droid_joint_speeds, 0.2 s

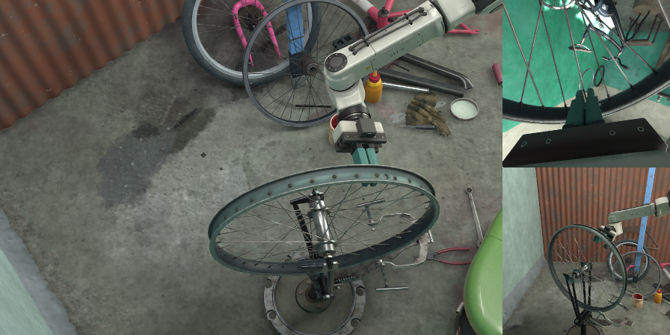R joints 55 28 -114 87 117 -76 -124, 477 301 793, -66 75 -5, -69 -63 -35, 8. Torso joints 509. Camera 266 839 1761, 38 -38 -84, -82 -56 -11

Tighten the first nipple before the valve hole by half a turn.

[-0.79, 0.13, 0.50, -0.08, -0.22, -0.33, 0.31, 0.91, -0.002]
